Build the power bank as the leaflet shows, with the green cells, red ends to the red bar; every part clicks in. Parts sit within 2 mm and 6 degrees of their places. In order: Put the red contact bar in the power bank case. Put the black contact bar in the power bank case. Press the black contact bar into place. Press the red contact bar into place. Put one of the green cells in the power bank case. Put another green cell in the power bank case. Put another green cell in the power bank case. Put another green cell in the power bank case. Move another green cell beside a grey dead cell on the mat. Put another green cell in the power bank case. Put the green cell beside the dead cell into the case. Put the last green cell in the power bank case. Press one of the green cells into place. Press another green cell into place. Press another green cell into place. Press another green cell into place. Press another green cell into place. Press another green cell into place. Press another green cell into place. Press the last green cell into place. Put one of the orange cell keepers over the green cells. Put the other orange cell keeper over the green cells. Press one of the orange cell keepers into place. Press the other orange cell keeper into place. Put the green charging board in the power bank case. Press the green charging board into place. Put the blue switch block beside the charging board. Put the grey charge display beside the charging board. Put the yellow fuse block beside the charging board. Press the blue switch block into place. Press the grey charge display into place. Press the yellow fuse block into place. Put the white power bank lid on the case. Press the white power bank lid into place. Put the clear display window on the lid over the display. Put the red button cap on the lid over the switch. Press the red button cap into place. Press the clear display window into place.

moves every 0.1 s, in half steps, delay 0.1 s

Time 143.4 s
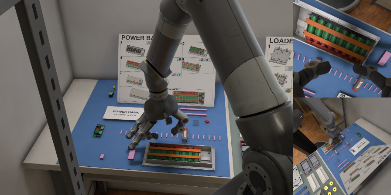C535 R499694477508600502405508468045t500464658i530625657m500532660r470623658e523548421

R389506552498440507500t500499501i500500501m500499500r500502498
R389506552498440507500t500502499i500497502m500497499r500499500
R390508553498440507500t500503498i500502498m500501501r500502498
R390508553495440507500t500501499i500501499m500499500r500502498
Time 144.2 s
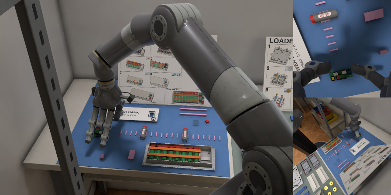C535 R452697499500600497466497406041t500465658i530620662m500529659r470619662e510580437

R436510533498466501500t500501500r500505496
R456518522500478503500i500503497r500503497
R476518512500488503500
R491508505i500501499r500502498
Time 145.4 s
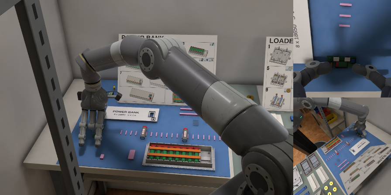C535 R443706504499600495485495401042t500466658i530625657m500531660r470625657e504598439

R504520499
R502514499
hold
hold
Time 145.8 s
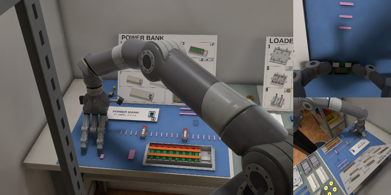C535 R443709504499600495485495401042t500466658i530625657m500531660r470625657e505599440

hold
hold
Rt500506500m500495500
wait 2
Rt500504500m500495500
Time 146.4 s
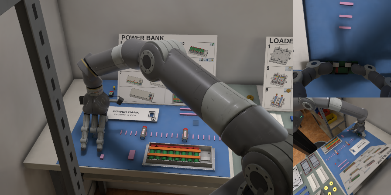C535 R443708504499600495485495401034t500470658i530625657m500528660r470625657e505599440

Rt500499499m500499499
Rt500500499i500495504m500497499r500495504
Ri500493506r500493506
Rt500502499i500493506m500497499r500493506
Ri500492506r500492506
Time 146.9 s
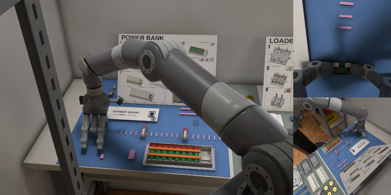C535 R443708504499600495485495401034t500470658i530620661m500527660r470620661e505599440

hold
Ri500495503m500497499r500495504
R500496500i500496503r500496503
R500486500
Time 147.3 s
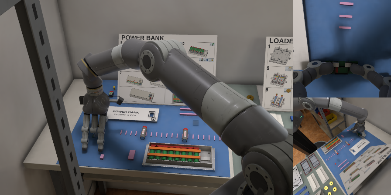C535 R443708503499600495485495401034t500470658i530613666m500527660r470614666e505599440

R506470498
R519452492
R540448482
R565466471502500499500
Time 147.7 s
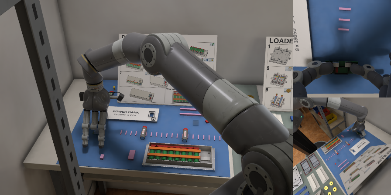C535 R446701502499600496485496401034t500470658i530611668m500527660r470611668e509587439

R581486463
R593494455500500500500
R603498452
R608500451
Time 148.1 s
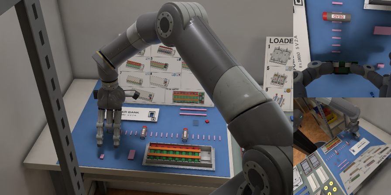C535 R465697494499600497485497401034t500470658i530611668m500527660r470611668e522568437

R606500449499500498500
R606500449
R608500448500500500500
R608500448e548450473
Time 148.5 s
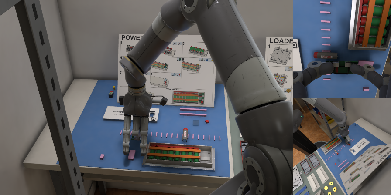C535 R489698483499600498485498401034t500470658i530611668m500527660r470611668e535555432

R606500449500500497500e544456471
R605500451e549462474
R608500451e550466476
R608500451
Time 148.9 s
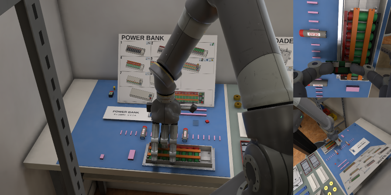C535 R513698472500600499485499401034t500470658i530611668m500527660r470611668e546545426

R606500452500500500500
R598502454
R586504459
R559510471
